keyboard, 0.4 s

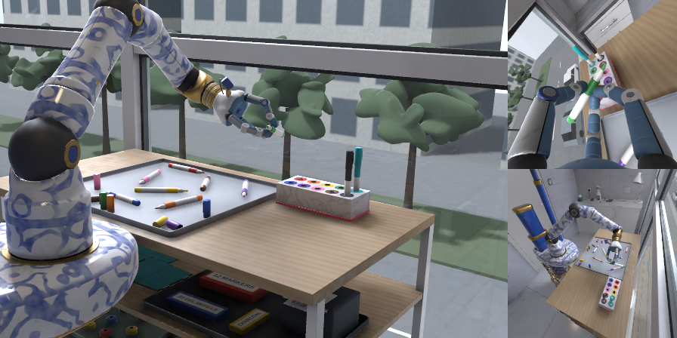R 40 270 1387, 80 40 -44, -49 87 -11, 6, tips 0 -16 146, 6 7 142, -5 7 143. Base. Camera 1222, 1 25 97, 100 -2 0

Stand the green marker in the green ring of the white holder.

> d67 f3 s25 k40 q11 j7 x1
